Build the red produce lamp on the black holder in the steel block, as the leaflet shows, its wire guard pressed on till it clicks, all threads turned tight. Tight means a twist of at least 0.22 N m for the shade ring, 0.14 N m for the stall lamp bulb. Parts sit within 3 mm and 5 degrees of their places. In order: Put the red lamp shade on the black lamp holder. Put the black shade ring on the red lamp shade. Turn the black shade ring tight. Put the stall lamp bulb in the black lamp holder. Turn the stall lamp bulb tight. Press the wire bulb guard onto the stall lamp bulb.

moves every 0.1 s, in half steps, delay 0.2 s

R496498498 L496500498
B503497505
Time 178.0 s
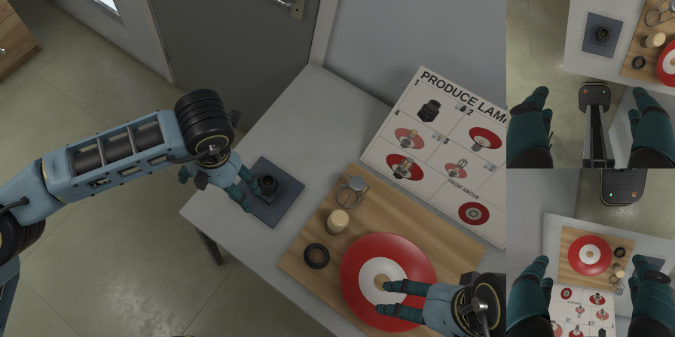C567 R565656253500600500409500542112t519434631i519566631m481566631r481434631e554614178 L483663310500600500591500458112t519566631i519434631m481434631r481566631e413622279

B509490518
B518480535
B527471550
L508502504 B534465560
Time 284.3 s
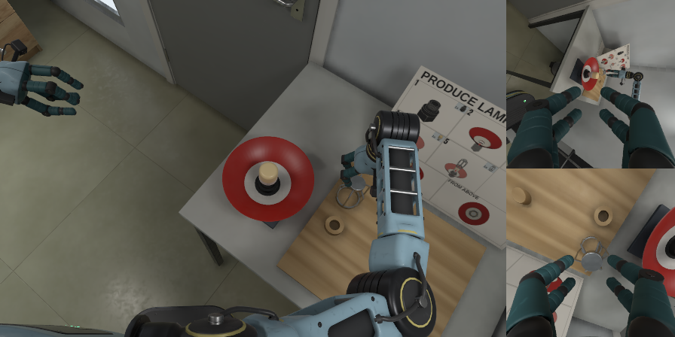C567 R561705331500600500401500516045t519469631i519531631m481531631r481469631e545640256 L407661357586551497551414500026t518521631i519479631m481479631r481521631e337637285

R496520498500490500500
R494540500500484500500
R494554500500484500500
R497552500
R497536497
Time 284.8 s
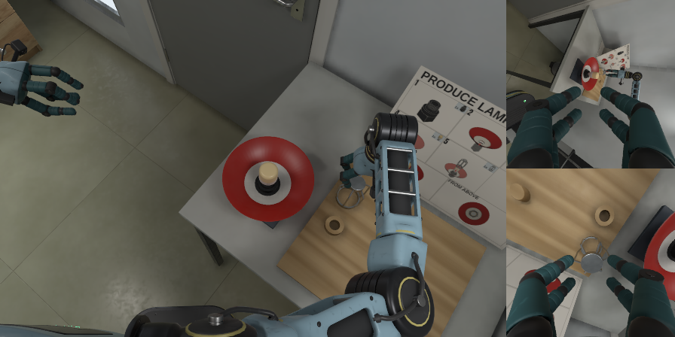C567 R561706331500600500401500513045t519469631i519531631m481531631r481469631e545641257 L407661357586551497551414500026t518521631i519479631m481479631r481521631e337637285

R497518497
hold
hold
hold
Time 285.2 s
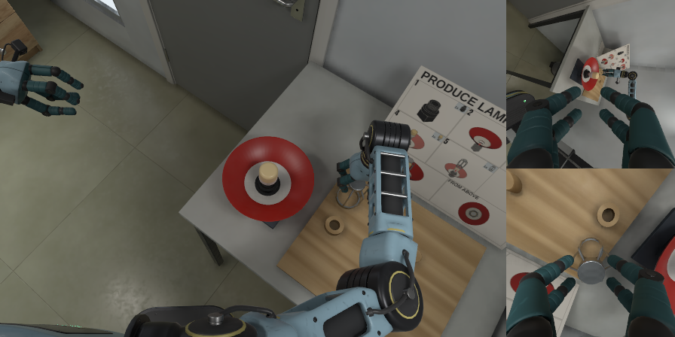C567 R561714331500600500400500507045t519469631i519531631m481531631r481469631e543643258 L407661357586551497551414500026t518521631i519479631m481479631r481521631e337637285

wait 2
Rt500505500i500495500m500495500r500505500
hold
Rt500505500i500495500m500495500r500505500
Rt500506500i500495500m500495500r500505500
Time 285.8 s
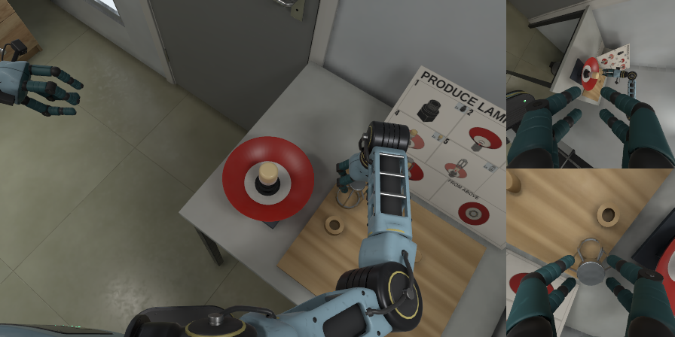C567 R561715331500600500400500507041t519472631i519529631m481530631r481471631e542643258 L407661357586551497551414500026t518521631i519479631m481479631r481521631e337637285

Rt500506500i500495500m500495500r500505500
Rt500506500i500495500m500495500r500505500
Rt500506500i500495500m500495500r500505500
Rt500506500i500495500m500495500r500505500
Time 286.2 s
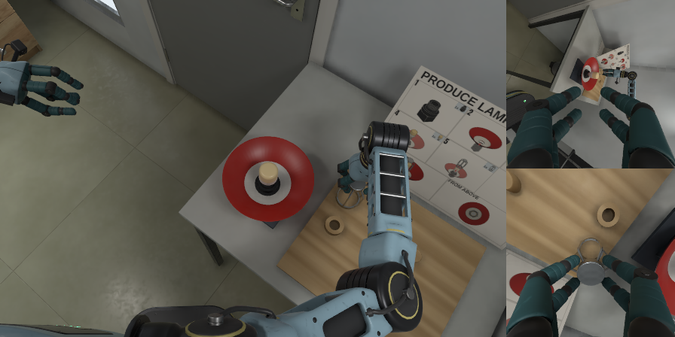C567 R561715331500600500400500508028t519479631i519523631m481524631r481477631e542643258 L407661357586551497551414500026t518521631i519479631m481479631r481521631e337637285

Rt500501500i500498500m500495500r500505500
Ri500500499m500501500r500505500
Rt500503499i500497499m500499500r500501500
Rt500511496i500486495m500487495r500512495
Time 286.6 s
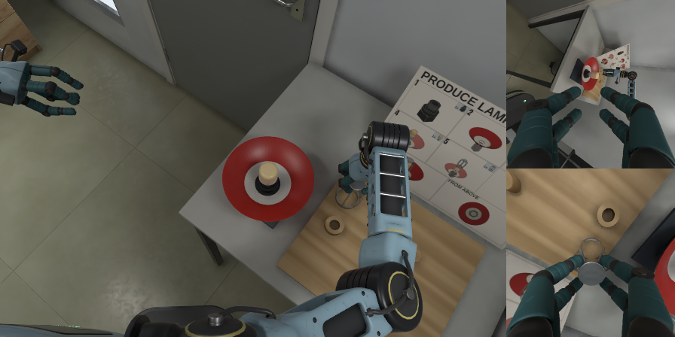C567 R561715331500600500400500508022t519483632i519521632m481520631r481481631e542643258 L407661357586551497551414500026t518521631i519479631m481479631r481521631e337637285

Rt500518492i500474489m500474489r500523489
Rt500522489i500467483m500467483r500530483
R499482498t500521490i500469484m500469484r500528485
R499454498
R499432498t499518492
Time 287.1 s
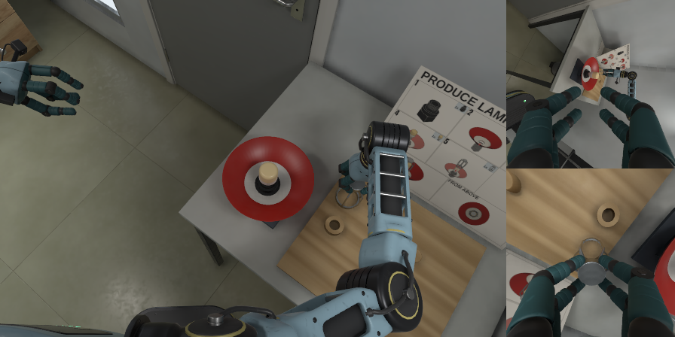C567 R561715331500600500400500508016t519486630i519518630m481518631r481485630e542643258 L407661357586551497551414500026t518521631i519479631m481479631r481521631e337637285

R499420496i500471485
R499432496
R499456496
hold
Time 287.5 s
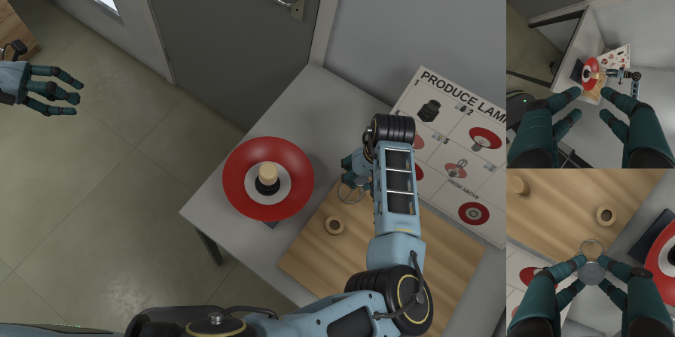C567 R561706331500600500400500507013t520488629i519517630m481518630r481485630e545640256 L407661357586551497551414500026t518521631i519479631m481479631r481521631e337637285

hold
hold
hold
hold
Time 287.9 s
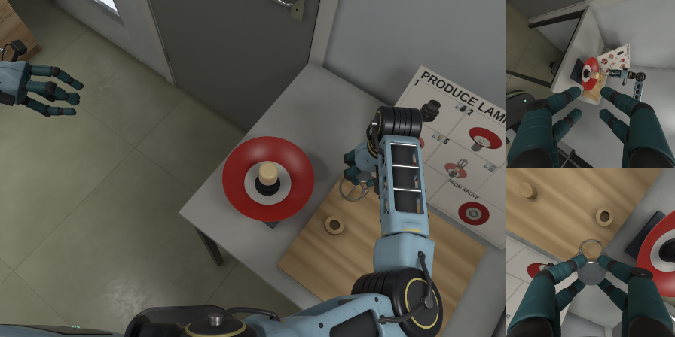C567 R561701331500600500400500507013t520488629i519517630m481518630r481485630e547638256 L407661357586551497551414500026t518521631i519479631m481479631r481521631e337637285

hold
Rm501469483
R497496497
hold
hold
R497498497
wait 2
R477480498
R454460502
R429436503e500500500
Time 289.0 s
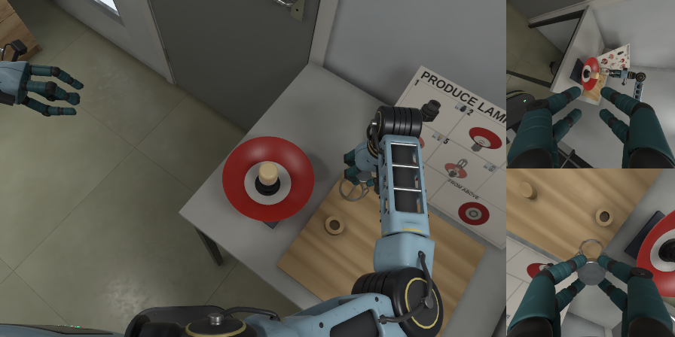C567 R561701331500600500400500507013t520487629i519517630m481517630r481485630e547638256 L407661357586551497551414500026t518521631i519479631m481479631r481521631e337637285

R415424504499500498500t498517493i501471485m501469483r501528485
R402418505
R395418506i501472486m501469483r501528485
R390422507i501472485m501470483r501528485e490498532
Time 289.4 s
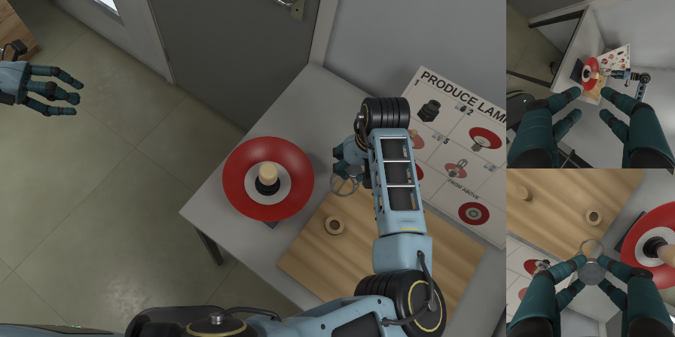C567 R552693332500600500400500507013t520487630i519517630m481517630r481485630e547638255 L407661357586551497551414500026t518521631i519479631m481479631r481521631e337637285

R386430508498500501500i501472486m501470483r501528485e493486538
R379442509i501472486m501470483r501528485e493476548
R375454507i501472486m501470483r501528485e487478553
R375470507497500503500i501472486m501470483r501528485e480486554
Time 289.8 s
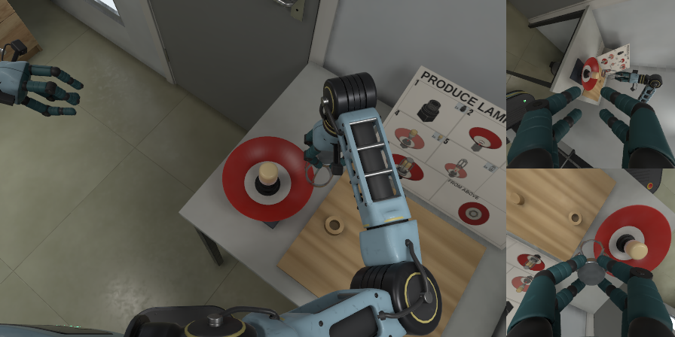C567 R537682333501600500400501508013t520487630i519516630m481517630r481485630e546637259 L407661357586551497551414500026t518521631i519479631m481479631r481521631e337637285

R382486506i501472486m501470483r501528485e474494553
R406508504498500501500i501472486m501470483r501528485e478496542
R433526502i501472486m501470483r501528485e482504528
R465544499i502472486m501470483r501528485
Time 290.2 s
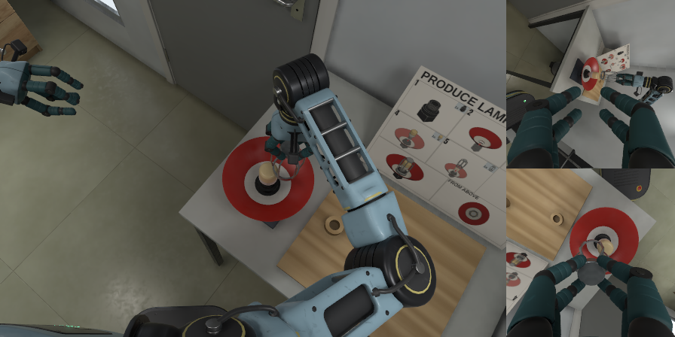C567 R515675335501600498400501508013t520487630i519516630m481517630r481485630e544634267 L407661357586551497551414500026t518521631i519479631m481479631r481521631e337636284

R483558499i502472486m501470483r502528485
R495570497i502472486m502470483r502528485
R497578497i502472486m502470483r502528485
R500574497i502472486m502470483r502528485
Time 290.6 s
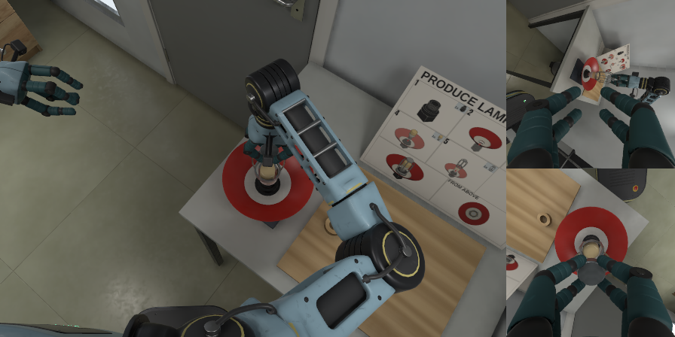C567 R507680336501600498400502508013t520487630i519516630m481517630r481485630e542635269 L407661357586551497551414500026t518521631i519479631m481479631r481521631e337637284

R499562496i502472486m502470483r502528485
R500538497i502472486m502470483r502528485
Ri502472486m502470483r502528485
R500504497i502472486m502470483r502528485
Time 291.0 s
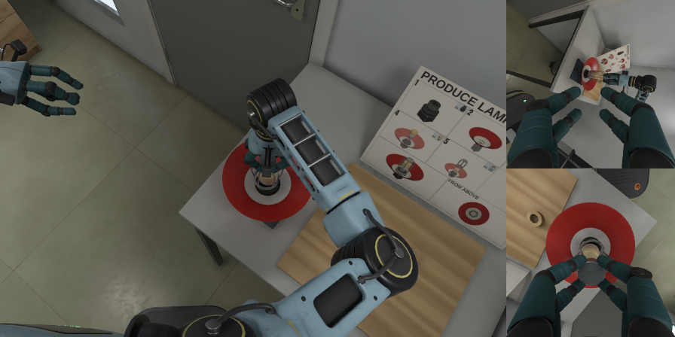C567 R506692336501600498400501508013t520487630i519516630m481517630r481485630e540638268 L407661357586551497551414500026t518521631i519479631m481479631r481521631e337637284

Ri502472486m502470483r502528485
Rt498517492i502472486m502470483r502528485
Ri502472486m502470483r502528485
Ri502472486m502470483r502528485
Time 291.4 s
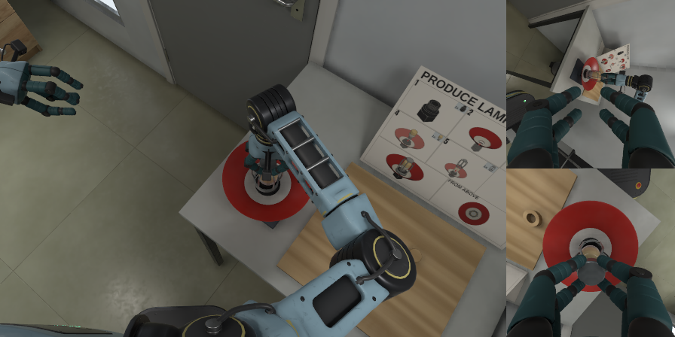C567 R507696336501600498400501508013t519487630i519516630m481517630r481485630e540639268 L407661357586551497551414500026t518521631i519479631m481479631r481521631e337637284

R499498498i502472486m502470483r502528485
Ri502472486m502470483r502528485
Ri502472486m502470483r502528485
Ri502472486m502470483r502528485
Ri502472486m502470483r502528485
Ri502472486m502470483r502528485
Ri502472486m502469483r502528485
Ri502472486m502469483r502528485
R500500497i502472486m502469483r502528485
R503500497i502472485m502469482r502528485
R505502496i502472485m502469482r502528485
R506502498i502472485m502469482r502528485
R503504497i502472485m502469482r502528485
R503508497i502472485m502469482r502528485
